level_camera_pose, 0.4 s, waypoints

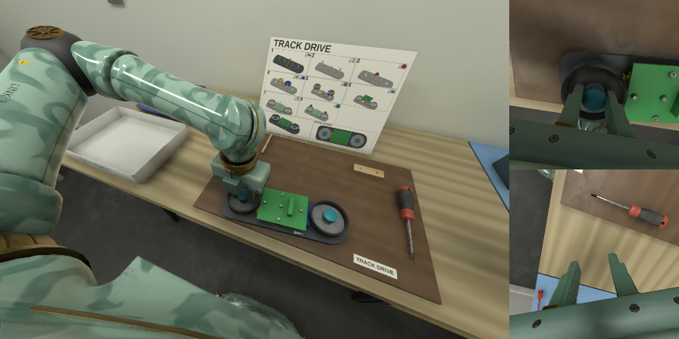R 436 235 81, 0 100 0, -18 0 98, 39. L -27 366 214, 1 100 0, 91 0 -40, 29. Base. Camera 424, 0 78 63, 100 0 0
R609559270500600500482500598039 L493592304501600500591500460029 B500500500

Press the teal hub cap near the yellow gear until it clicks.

L493589303500600500591500460000
